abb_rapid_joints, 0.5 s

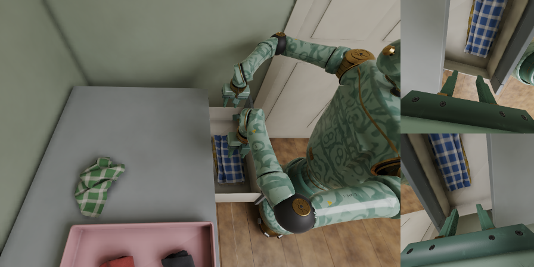R joints 91 37 -81 101 115 -117 2, 535 -180 866, 7 -7 -100, 99 16 6, 42. L joints 100 23 -92 100 119 -111 33, 497 81 867, 4 8 -100, -99 -16 -5, 42. Torso joints 231. Base. Camera 636 477 1590, 2 -55 -84, -99 -13 6
T_ROB_R: MoveAbsJ [91.1,37.1,-80.7,100.5,115.1,-117.4,2.4], vmax, fine, tool0;
T_ROB_R: g_MoveTo 41.7;
T_ROB_L: MoveAbsJ [99.8,23.2,-92.4,100.3,119.5,-111.0,32.8], vmax, fine, tool0;
T_ROB_L: g_MoveTo 42.3;
Set_torso [230.8];
Set_base [0.0,0.0,0.0];

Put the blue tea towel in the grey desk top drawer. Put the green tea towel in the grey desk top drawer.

T_ROB_R: MoveAbsJ [96.3,21.1,-79.4,77.3,120.5,-122.5,-9.0], vmax, fine, tool0;
T_ROB_L: MoveAbsJ [102.1,16.7,-88.7,77.2,125.5,-116.0,17.4], vmax, fine, tool0;
